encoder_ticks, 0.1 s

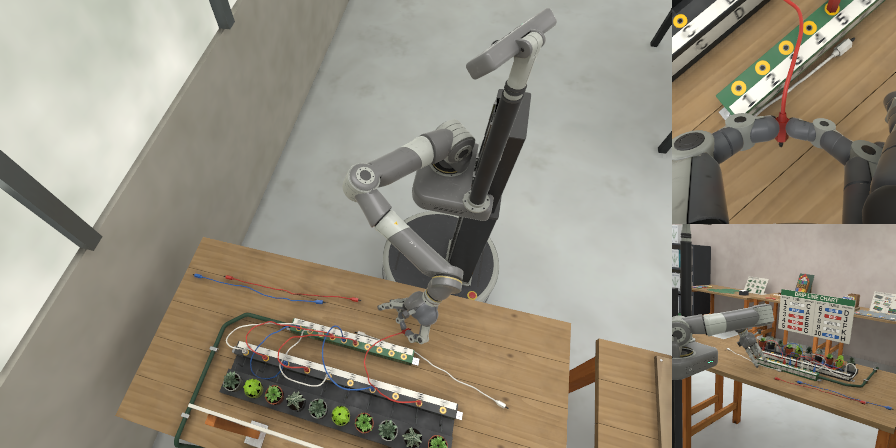R joints -44 77 75 112 93 -97 55, 84 612 75, 34 43 -84, 73 -69 -6, 6, tips 0 -17 158, 30 108 169, 0 12 160, -30 114 166. Torso joints 785. Base. Camera 54 1044 1547, 22 -45 -86, -95 -29 -9
1549,2928,2903,3326,3108,945,2677,6,0,-17,158,30,108,169,0,12,160,-30,114,166,785,0,0,2048

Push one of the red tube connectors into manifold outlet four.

1547,2913,2848,3356,2964,909,2743,0,0,-7,152,30,105,171,0,-5,150,-30,111,168,786,0,0,2048
